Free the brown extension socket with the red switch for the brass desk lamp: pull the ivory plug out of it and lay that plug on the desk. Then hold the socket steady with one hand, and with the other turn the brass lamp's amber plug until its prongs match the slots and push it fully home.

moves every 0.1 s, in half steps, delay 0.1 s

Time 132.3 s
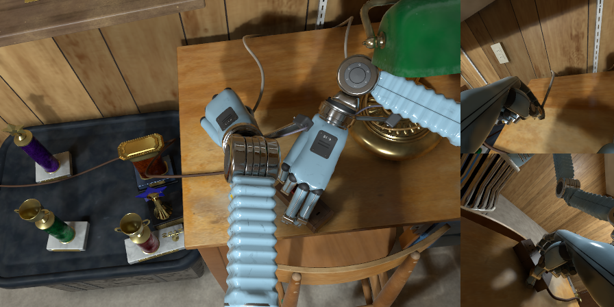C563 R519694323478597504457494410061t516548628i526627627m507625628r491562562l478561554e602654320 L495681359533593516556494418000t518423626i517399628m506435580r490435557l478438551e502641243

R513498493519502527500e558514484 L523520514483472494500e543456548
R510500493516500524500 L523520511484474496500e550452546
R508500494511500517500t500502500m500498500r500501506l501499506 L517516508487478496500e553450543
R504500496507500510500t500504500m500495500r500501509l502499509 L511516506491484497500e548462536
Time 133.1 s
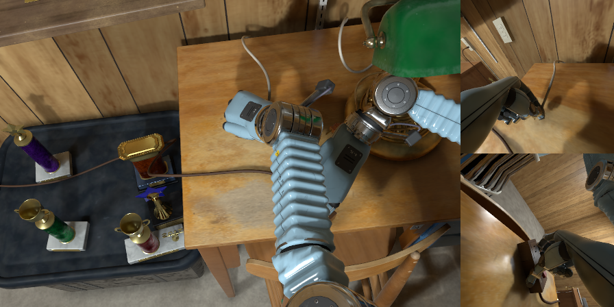C563 R521694322458588520457499410057t516550628i526627628m507619628r491563571l480560563e617658314 L501690362535593510575479437000t518423626i517399628m506435580r490435557l478438551e520625259

Rt500516500i499491500m500492498r500500496l501500497 Le510498504
Rt501523498i499486499m499488497l501500496 L499502499500498500500
Rt501521498i499486499m499487497r500500496l501500496
Rt501520498i499484499m499484497r499500496l501500496
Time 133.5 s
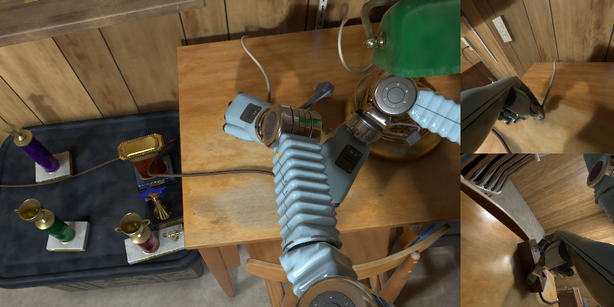C563 R521694322458589519457499410050t516556628i525626628m507619627r491563568l480560560e617658314 L501691362535593510575479437000t518423626i517399628m506435580r490435557l478438551e523624260

Ri499483499r499500496
Rr499500496l500500497 Lt499482492i504523492m501501497
Rr500500496l500500497 Lt499492497i501511497m501501498
Lt500501500i500499500m500501500
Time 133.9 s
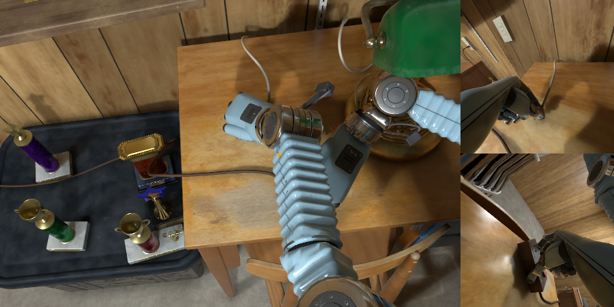C563 R521693322458589519457499410048t516558629i525626628m506619627r490563563l479561556e617658314 L501691362534593510575479437000t518423626i517399628m506435580r490435557l478438551e523624260

Rr500501497l500501497 Lt500504500i500498500m500500499
Lt499504501i500496500m500500499
Lt498508501i499487499m500498500r500500502l500500502
Rr499502498l500501498 Lt497514500m501498500r500502509l501502507
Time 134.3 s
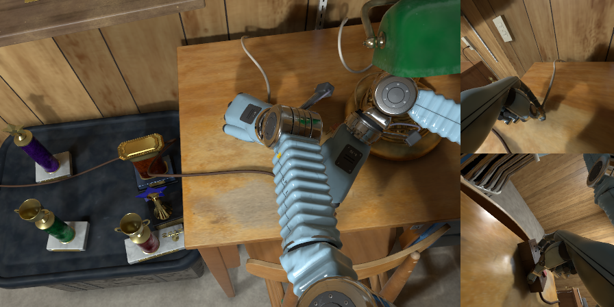C563 R521694322458589519457499410048t516558629i525625628m506619627r491563559l478562552e617658314 L501691362534593510575479437000t519427627i517395628m506435580r490435557l478438551e523624260

Lt498508500i500493499m501498500r500501506l501501504
Lt499503500i500499500m501498501r500501508l502501506
Lt499499501m500498501r500501506l502500505
Lt500499498l501500505
